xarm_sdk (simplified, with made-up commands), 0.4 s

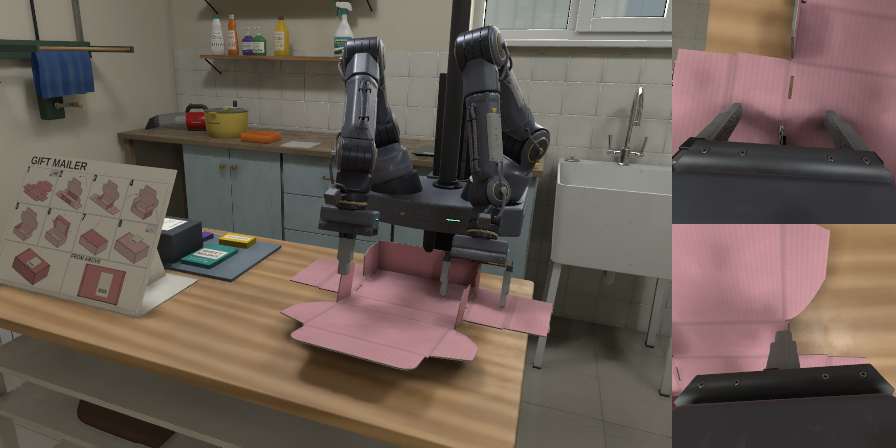R 627 -76 86, 25 0 -97, 1 -100 0, 0. L 505 164 18, 49 0 -87, 0 -100 0, 110. Base. Camera 1515 272 498, -88 -36 -32, -39 92 1
right.set_servo_cartesian([627.2, -76.3, 86.4, 179.9, -14.3, 0.7])
right.set_gripper_position(0)
left.set_servo_cartesian([505.3, 164.0, 18.4, 180.0, -29.6, 0.0])
left.set_gripper_position(850)
base.move(0.0, 0.0, 0.0)

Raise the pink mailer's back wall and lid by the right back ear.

right.set_servo_cartesian([577.7, -72.8, 91.6, 180.0, -19.9, 0.6])
left.set_servo_cartesian([503.9, 165.9, 7.1, 180.1, -30.9, 0.6])
left.set_gripper_position(849)
base.move(-0.1, 0.1, 0.0)
